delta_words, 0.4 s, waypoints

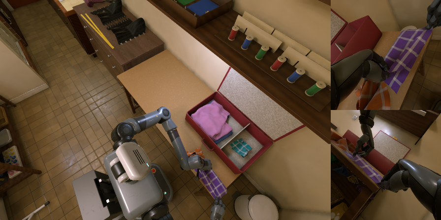R 341 1197 -27, 33 74 59, 36 -67 65, 0, tips 18 42 124, 24 52 125, 6 42 121, -14 43 56. L 268 1192 167, -11 99 -2, -99 -12 -11, 0, tips 18 -43 123, 25 -58 123, 6 -49 125, -14 -43 56. Base. Camera 1218, 0 88 47, 100 0 0

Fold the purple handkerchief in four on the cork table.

R right 0 tipaway 0t503530485i498482492m500494496r500500500 L right 1 down 1 away 1 tipright 1t503473486i499509497m500515491r500501501 B500500500
